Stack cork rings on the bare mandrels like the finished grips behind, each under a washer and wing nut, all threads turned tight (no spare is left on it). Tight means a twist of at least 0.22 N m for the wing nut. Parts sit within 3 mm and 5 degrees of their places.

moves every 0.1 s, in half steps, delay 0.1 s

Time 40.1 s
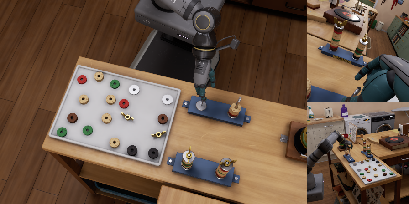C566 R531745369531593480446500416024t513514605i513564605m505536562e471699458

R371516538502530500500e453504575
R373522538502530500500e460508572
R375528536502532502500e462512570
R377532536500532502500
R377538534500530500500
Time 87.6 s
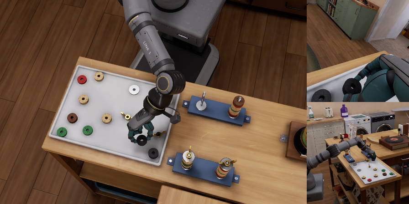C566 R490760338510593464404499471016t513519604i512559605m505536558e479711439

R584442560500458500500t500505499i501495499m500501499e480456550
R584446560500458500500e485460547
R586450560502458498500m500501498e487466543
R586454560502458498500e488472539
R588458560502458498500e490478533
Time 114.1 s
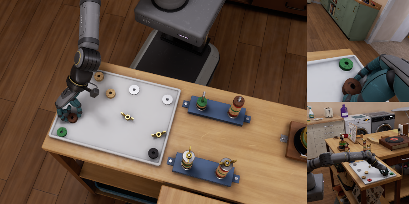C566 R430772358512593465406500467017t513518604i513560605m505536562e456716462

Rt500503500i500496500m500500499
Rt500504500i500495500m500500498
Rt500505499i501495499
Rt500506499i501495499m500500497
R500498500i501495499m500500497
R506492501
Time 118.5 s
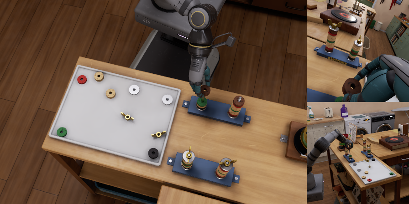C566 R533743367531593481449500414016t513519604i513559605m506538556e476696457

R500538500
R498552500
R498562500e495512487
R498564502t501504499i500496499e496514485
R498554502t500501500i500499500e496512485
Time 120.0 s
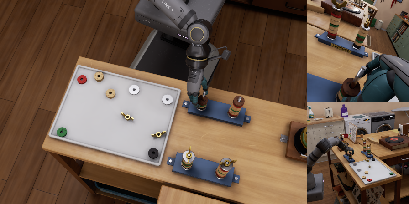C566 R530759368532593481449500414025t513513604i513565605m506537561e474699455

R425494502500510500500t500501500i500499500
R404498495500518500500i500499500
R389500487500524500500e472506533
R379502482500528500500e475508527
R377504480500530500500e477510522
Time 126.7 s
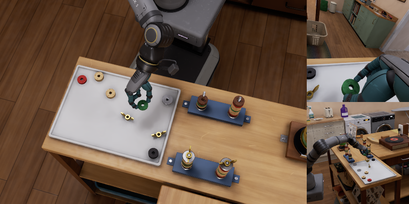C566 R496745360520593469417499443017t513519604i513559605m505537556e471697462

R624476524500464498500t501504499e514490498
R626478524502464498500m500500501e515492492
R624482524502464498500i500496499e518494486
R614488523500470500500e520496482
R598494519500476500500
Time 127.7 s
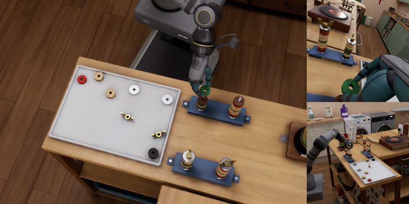C566 R533741368529593477439500421017t513519604i512559605m505537557e479694457

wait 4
R498498500
hold
Rt499504500
hold
hold
R496504500
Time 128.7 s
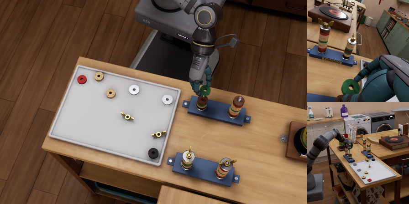C566 R533741367530593477439500421017t512519605i512559605m505537557e479694457

R496510500
R496516500
R498526502
R498548502
R498566500i501497500e498510486
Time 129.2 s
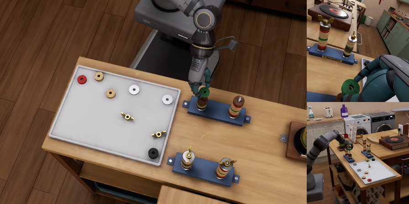C566 R533746368530593477439500421017t512519605i512559605m505537557e479694457

R500564500t500501500i500499500e498512484
R500548500t500497500i500502500
R500526502t500496500i500503500
Rt500495500i500503500
Rt500496500i500503500
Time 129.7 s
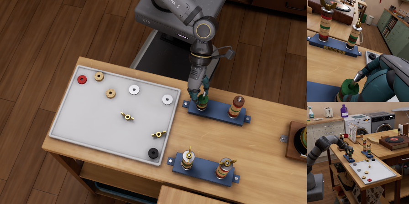C566 R533756368530593477439500421021t512516605i513561605m505537557e479696454

Rt500496500i500504500m500500502
Rm500499504
R494498499
R480498502i500501500m500500503
R459498505500502500500i500501500m500500502
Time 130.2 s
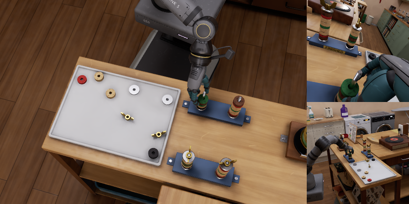C566 R532756368530593477439500421025t512513605i513565605m505536561e478696455

R432502510500506500500
R412506514500512500500t501501500i500499500e465500544
R391508518500520500500i500499500e462502552
R377512520500524500500e461502556
R369514521500528500500e467502557
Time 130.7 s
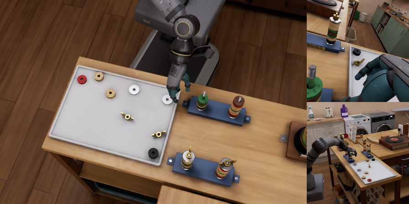C566 R512757371527593474431500428024t513514605i513564605m505536562e471696465

R367516521502528500500e472504555
R367518521502528500500e476506550
R369520521502528502500e479506546
R369522521500530502500e479508540
R371522519500528502500
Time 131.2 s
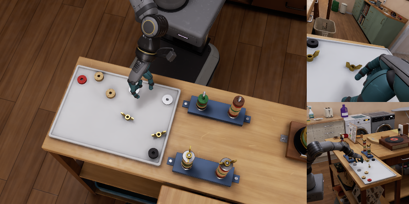C566 R482762376521593469417500445024t513514605i513564605m505536562e465697476

R381522519500524500500
R397522516500518500500
R422522513500512500500
R445518508
R470512503
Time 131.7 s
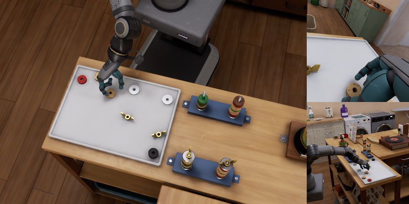C566 R460767379517593467410500456024t513514605i513564605m505536562e462699482

hold
hold
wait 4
R502500500
hold
hold
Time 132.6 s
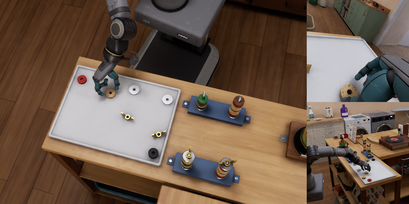C566 R459768379516593467410500456024t513514605i513564605m505536562e461700482

hold
R500512500t500503500i500498500
R500524502500502500500e493510493
R500528502t500506499i500495499m500500498
R500520500t500504500i500496500m500500501
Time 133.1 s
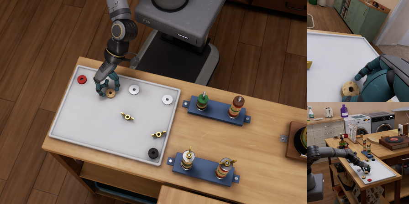C566 R459771379516593467410500457020t513517604i513562605m505536562e460701481

Rt500502500i500498500m500500501
Rt500504500i500496500m500500499
Rm500500497
Rt500505499i500495499
Rt500505499i501495499m500500497
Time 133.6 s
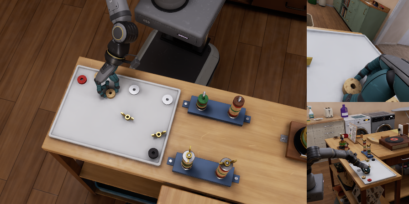C566 R459772379516593467410500457016t513519604i513560605m505536559e460701480

R500498500m500500497
R504490500t500505499
R512480499
R531464495m500501499
R553450490
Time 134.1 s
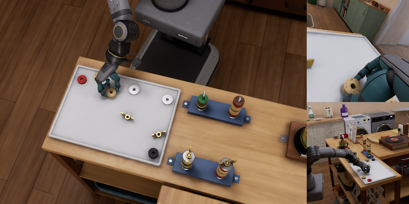C566 R462769379516593467410500457016t513520604i513559605m505537557e461700481

R578440487e526476485
R599434483500498500500e529474477
R611436482500486500500e525480477
R615438481500474500500e520486480
R615444481500464500500e512494479
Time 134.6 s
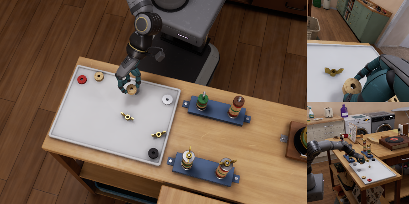C566 R483755375518593468413499451016t513520604i513560605m505537556e467695476

R617446481500460500500e509498475
R619450479500458500500e510500467
R619454479500458498500e512502461
R621460480500456498500e517504456
R621464480500458500500e520504450
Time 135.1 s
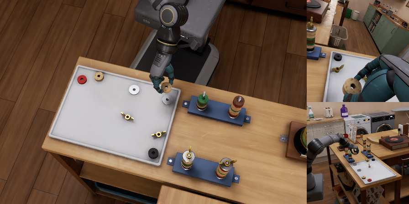C566 R511744371527593475433500426016t513520604i513560605m505537556e470694469

R613474481500464500500
R601484483500472500500
R576494487
R553500490500492498500
R529502495
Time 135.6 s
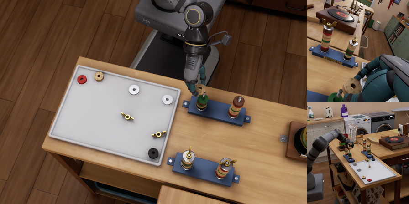C566 R532741367531593481449500414016t513520604i513560605m505537556e477694459

Rt502505499
hold
R498500500498500500500
hold
hold
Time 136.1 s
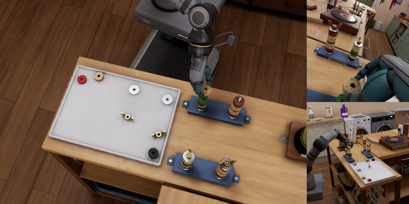C566 R534741367532593481449500414016t514520604i513560605m505537556e477694458

R496506500
R496512500
R496520502t499505499
R496526502
R498542502e495510491
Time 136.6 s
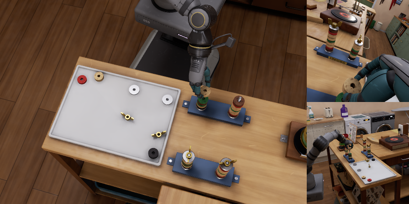C566 R533745367532593481449499414016t513520604i513560605m505537556e477694458

R498554500t500503500i500496500
R498552500t500501500i500499500
R498538500t501500500i500501500
R500522500t500499500i500502500
Rt500498500i500502500
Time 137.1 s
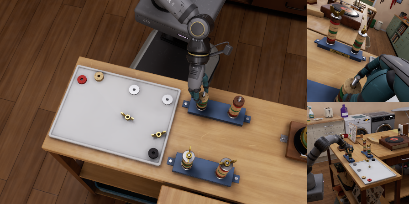C566 R533754367532593481449500414018t514519604i513561605m505537556e477696456

Rt500497500i500502500
Rt500497500i500503500
Rt500496500m500499503
Ri500502500m500499504
Rm500500505
R498498500i500501500m500500504
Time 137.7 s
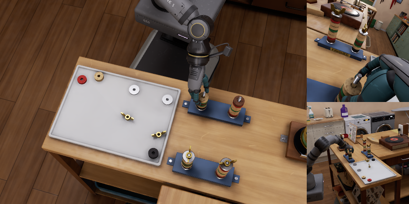C566 R533754367532593481449500414024t513514604i513565605m505536560e477696456

R496498500
hold
Rt500499500
hold
hold
R483498506
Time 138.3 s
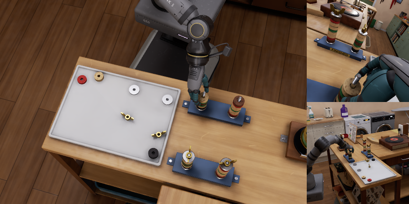C566 R533754367532593481449500414025t513513604i513565605m505536562e477696456

R464498512500502500500
R439500521500508500500
R423504525502514500500t500501500e468498547
R406508532502522500500e468498555
R393512536500530500500e471498561
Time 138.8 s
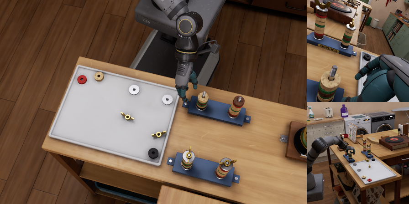C566 R517755372530593478441500419025t513513604i513565605m505536562e471695465

R387512539500534500500
R385514539500536500500
R387514537502536500500
R387516537502536500500e486502555
R387516537500536500500e486504551
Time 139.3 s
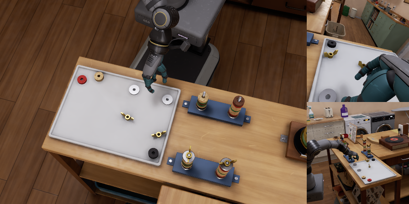C566 R494758380523593472423500437024t513514604i513565605m505536562e467694479

R385518539500536500500e488504549
R385518539500536500500e495502544
R387520537502536500500e498504538
R387520537502536500500e498504532
R389522536500536502500e497504526
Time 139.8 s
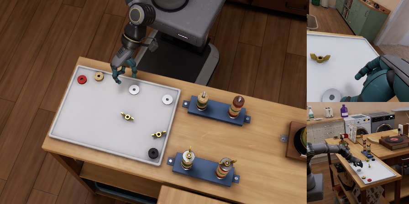C566 R468762389515593466408501461024t513514604i513565605m505536562e465696489

R398522533500530502500e495506524
R412522528500522500500
R433518523500514500500
R454516515
R475510507
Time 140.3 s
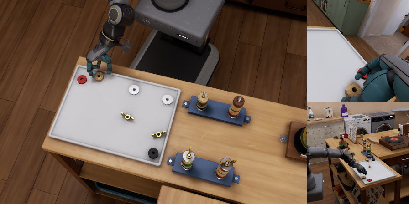C566 R449767395509593464403500476024t513514604i513565605m505536562e464697494

R488504503
hold
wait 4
R502500498
hold
hold
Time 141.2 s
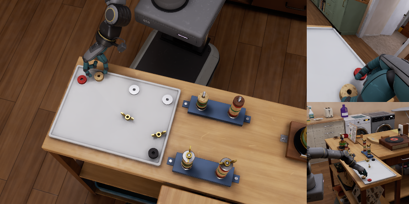C566 R449767395509593464403500476024t513514604i513565605m505536562e464697494

hold
R500514500t500503500i500498500
R500526502
R500528502502500500500t500506499i500495499m500500498
R500520500t499504500i499496500m500500501
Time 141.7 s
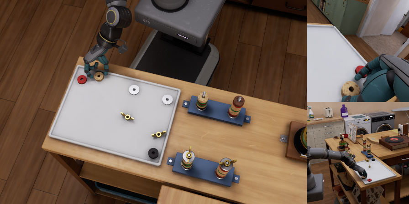C566 R449771395509593465403500476019t513518604i513562605m505536561e463698493

Rt499503500i499496500m500500501
R498504500i500498500m500500501
Rt500504499i501496499m500500498
Rm500500497
Rt500505499i500496499
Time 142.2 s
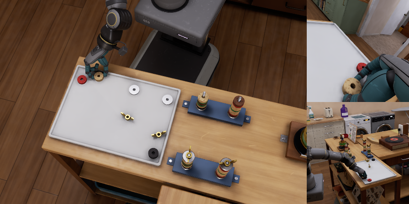C566 R449772395509593465403500476016t513519604i513560605m505536561e463698492

Rt500503500i500497500m500500497
hold
R500498498
R506492497t500503500
R515480496500498500500
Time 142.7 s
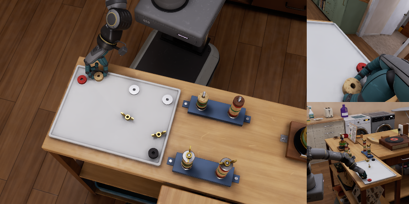C566 R449772395509593465403500476016t513519605i513560605m505536558e463698492

R533466490500494500500
R552452482500490500500t500505499i500496500e510488499
R578444473500480500500e509490495
R596440467500472500500e507492493
R609442464500466500500e506494485
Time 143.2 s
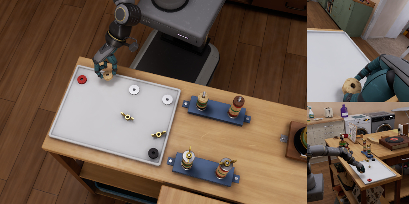C566 R465760390513593466407500463016t513520604i512560606m505536558e465696492

R615444461500464500500
R617448461500462498500t501503499
R617452461500462498500t501502500i501497499
R617454459500462498500t501501500m500500501
R617458459500462500500t500503500i501496499
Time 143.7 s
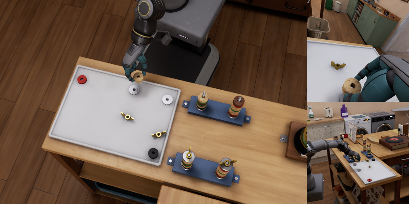C566 R489750382522593471420500440016t513519605i513560605m505536558e467694484

R619460459498464500500t500505499i500495499e515496441
R619464459498464500500t500507499i500495499m500501499
R622468458498464498500
R620472457500464498500t500506499i501494499m500500498
R611480462500468500500m500500498e532500433
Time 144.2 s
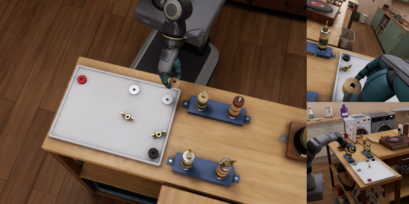C566 R517742373529593478440500420016t513520605i512560605m505537557e472692470

R598488467500476500500e531502439
R575496474498486500500
R552502482
R527502491t500504499i500495499
R510500497500498498500m500500501
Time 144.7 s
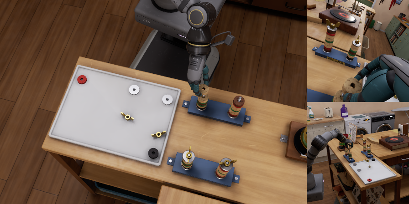C566 R533741367531593481449500414016t513520605i513560605m505537556e479692460

hold
hold
R498500500
hold
R496506500
R496512500
